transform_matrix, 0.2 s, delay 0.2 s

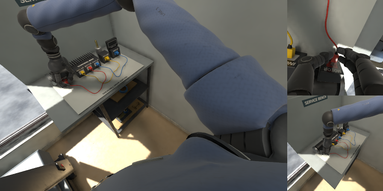R 797 234 67, -7 14 -99, -68 72 15, 8, tips 0 -15 174, 15 13 176, -15 18 178. Base. Camera 127 -30 597, 57 -23 -79, -38 -92 0
matrix: -0.729 -0.681 -0.067 0.797 -0.682 0.718 0.139 0.234 -0.047 0.147 -0.988 0.067; gripper: 0.008; thumb: 0.000 -0.015 0.174; index: 0.015 0.013 0.176; middle: -0.015 0.018 0.178
base: 0.000 0.000 0.000

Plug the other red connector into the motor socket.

matrix: -0.730 -0.680 -0.067 0.800 -0.682 0.718 0.141 0.237 -0.048 0.148 -0.988 0.065; gripper: 0.000; thumb: 0.000 0.003 0.166; index: 0.015 0.001 0.171; middle: -0.015 -0.001 0.170
